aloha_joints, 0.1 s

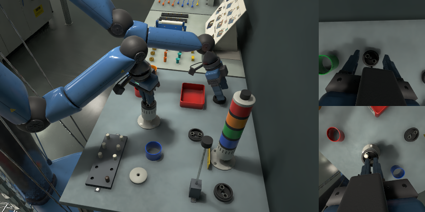R joints -32 13 106 7 -106 -23, 462 52 953, 14 22 -97, 84 -54 0, 11. L joints 3 39 45 12 -58 -25, 753 217 872, 46 -14 -88, -30 -95 0, 68. Torso joints 729. Base. Camera 544 -560 1503, -5 72 -69, 100 9 2
[0.058, 0.689, 0.783, 0.202, -1.006, -0.429, 0.72, -0.557, 0.228, 1.850, 0.117, -1.843, -0.401, 0.12, 0.729, 0.000, 0.000, 0.000]

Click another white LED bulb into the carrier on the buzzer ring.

[0.058, 0.689, 0.782, 0.203, -1.006, -0.429, 0.72, -0.559, 0.217, 1.830, 0.115, -1.812, -0.403, 0.00, 0.729, 0.000, 0.000, 0.000]
